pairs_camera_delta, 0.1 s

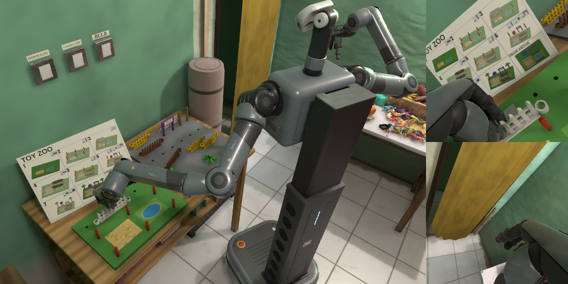R 598 -447 1544, -2 77 64, -9 -64 76, 96, tips 17 -13 122, 29 106 123, 6 107 125, -18 107 121. L -395 244 1212, -1 78 63, 76 42 -50, 0, tips 16 -40 123, 24 -55 125, 6 -55 124, -14 -43 56. Base. Camera 1107, 3 -77 -64

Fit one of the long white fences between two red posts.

R: position x=+0 y=+0 z=+1 thumb thumb_x=+0 thumb_y=+0 thumb_z=+0 | L: position x=-6 y=+15 z=-7 rotation rx=-0.3 ry=-0.1 rz=-0.1 thumb thumb_x=+4 thumb_y=-25 thumb_z=-11 index index_x=-1 index_y=+15 index_z=-6 middle middle_x=+0 middle_y=+10 middle_z=-6 ring ring_x=+0 ring_y=+0 ring_z=+0 | base forward=+0 left=+0 turn_left=+0.0
